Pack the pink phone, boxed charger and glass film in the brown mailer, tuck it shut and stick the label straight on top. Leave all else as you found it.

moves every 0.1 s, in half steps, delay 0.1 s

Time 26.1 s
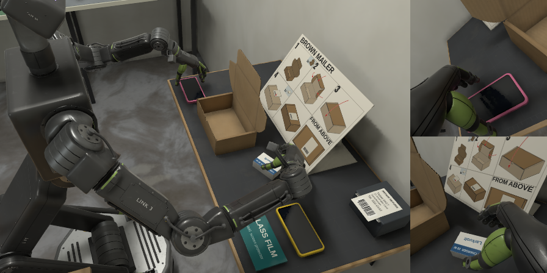C547 R554710423461575554572488569076t515502625i521592626m504593625r488593622l472594607e490687347 L487714531500600500404500472094t515509624i521402627m504398625r487397622l472400605e392691536

L501534502500500500500
L498518499
hold
hold
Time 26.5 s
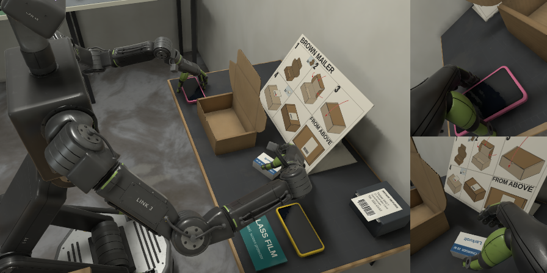C547 R554710423461575554572488569076t515502625i521592626m504593625r488593622l472594607e490687347 L488723532500600500404500472094t515509624i521402627m504398625r487397622l472400605e391693534

Lt500493501i500499499m500506500r500506500l500505503
L498498499t500486501i500506499m500512500r500512500l500511504
Lm500512500r500512500l500510504
Lt500491499m500512500r500512500l500508502
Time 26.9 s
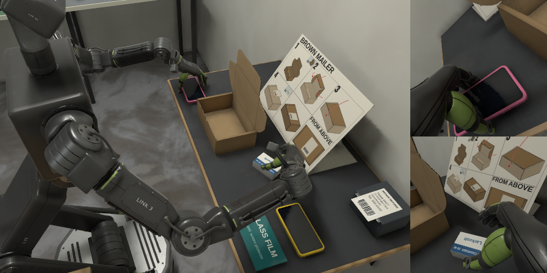C547 R554710423461575554572488569076t515502625i521592626m504593625r488593622l472594607e490687347 L488723532500600500404500472078t515499625i521406627m504406625r488406622l472408608e391693534

L498498499t500500499i500495499m500501500r500501500l500499500
Lt500489501i500499501m500501500r500501500l500497499
Lt500479501i500505502m500502500r500499500l500496499
Lt500476500i500509502m500505500r500502500
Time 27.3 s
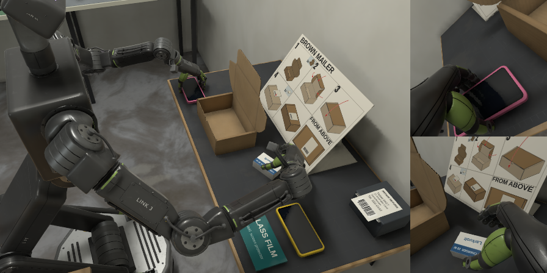C547 R554710423461575554572488569076t515502625i521592626m504593625r488593622l472594607e490687347 L488723532500600500404500472076t516497625i521405626m504408625r487408621l472409608e391694534

Li500509501m500510499r501504500l501500500
Lt499480499i500510500l500502501
Lm501510499
Li500508500r500505500
Lt498479499
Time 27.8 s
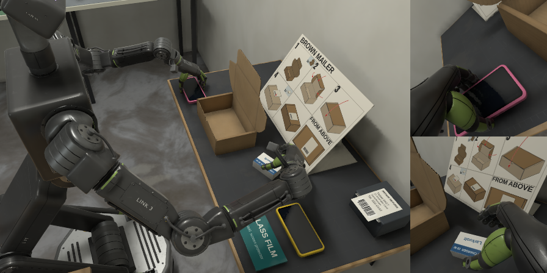C547 R554710423461575554572488569076t515502625i521592626m504593625r488593622l472594607e490687347 L488723532500600500404500472073t516495625i521407626m504408625r488408621l472409609e391693534

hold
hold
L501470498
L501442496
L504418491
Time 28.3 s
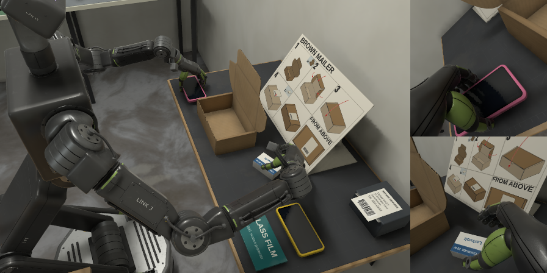C547 R554710423461575554572488569076t515502625i521592626m504593625r488593622l472594607e490687347 L488719531500600500404500472073t516495625i521407626m504408625r487408621l472410609e392693535

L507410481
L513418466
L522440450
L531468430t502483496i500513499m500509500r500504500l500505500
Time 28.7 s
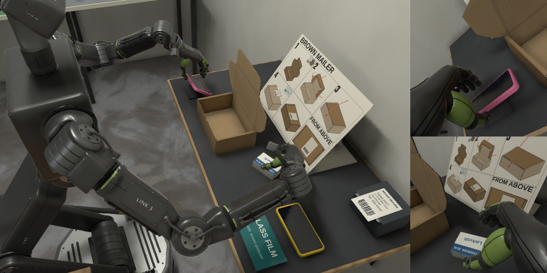C547 R554710423461575554572488569076t515502625i521592626m504593625r488593622l472594607e490687347 L490702526500600500404500472049t514478625i521414627m505416625r488412621l472410609e399689537

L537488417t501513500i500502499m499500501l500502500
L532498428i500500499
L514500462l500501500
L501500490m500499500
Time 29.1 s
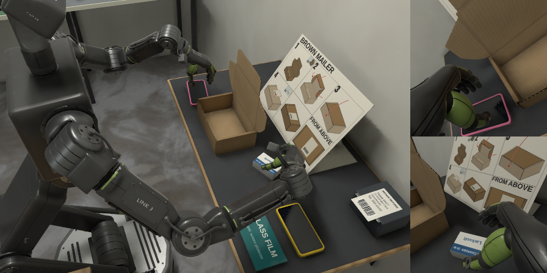C547 R554710423461575554572488569076t515502625i521592626m504593625r488593622l472594607e490687347 L498700511500600501404500472055t515487624i521417626m504417625r488416621l472412609e413691531

R498496501
L498498501t500501500
Lt500503500i500498500m500498500r500498500l500498500
R498498499 L497500520499504504500t500514500i500486500m500486500r500487500l500488497
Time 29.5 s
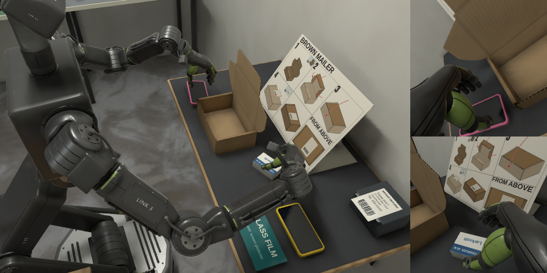C547 R554710423461575554572488569076t515502625i521592626m504593625r488593622l472594607e490687347 L498700511500600500404500472058t515489624i521417626m504417625r488416621l472414609e413691530

L493504548496510507500t500519500i500485501m500481500r500484500l500484495
L493512556496510509500
L495518544496508507500i500493499r500492500
L496520532498508506500
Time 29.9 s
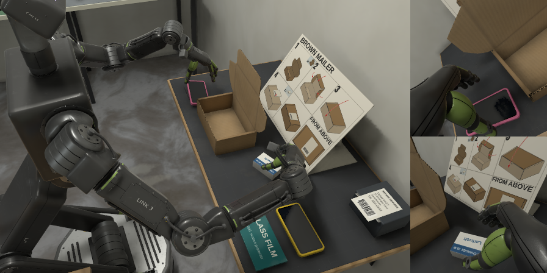C547 R554710423461575554572488569076t515502625i521592626m504593625r488593622l472594607e490687347 L497702519494600498403494478093t515508624i521401626m504398626r487400621l472399604e411689533

L495522526498508506500
L495522526498506506500
L495522526497506505500
L497514518
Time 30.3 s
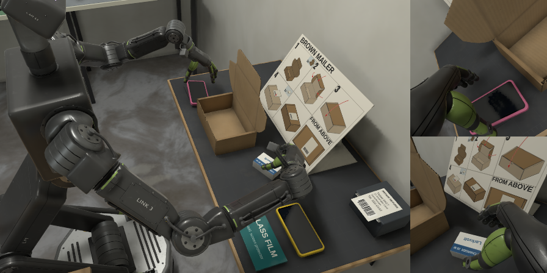C547 R554710423461575554572488569076t515502625i521592626m504593625r488593622l472594607e490687347 L496708526489599497402488484096t515508624i521398625m504398625r487397622l472398604e408688535

L498504508
hold
hold
hold
hold
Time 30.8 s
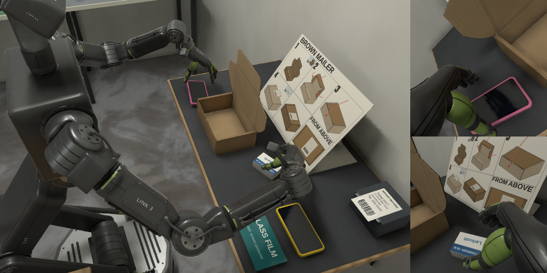C547 R554710423461575554572488569076t515502625i521592626m504593625r488593622l472594607e490687347 L496709527489599496402488485096t515508624i521398625m504398625r487397622l472398604e408688535

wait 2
L496498501
L496498501500502500500
L498498499
hold
L498508499
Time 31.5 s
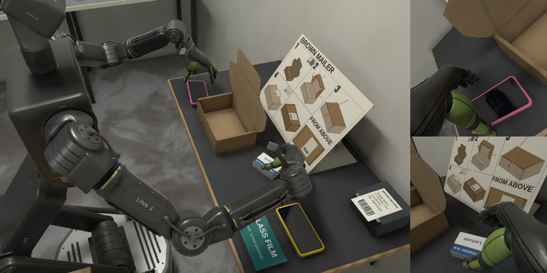C547 R554710423461575554572488569076t515502625i521592626m504593625r488593622l472594607e490687347 L496709527489599497402488486096t515508624i521398625m504398625r487397622l472398604e408688535

L494538498
L492562498501500498500
L494552498
L494530498
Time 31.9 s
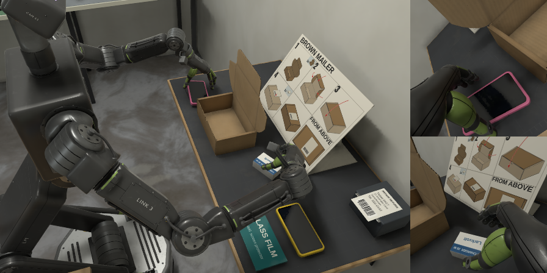C547 R554710423461575554572488569076t515502625i521592626m504593625r488593622l472594607e490687347 L495719527489599497402489485096t515508624i521398625m504398625r487397622l472398604e404691533

L497520497
L497518497
L496510499
hold
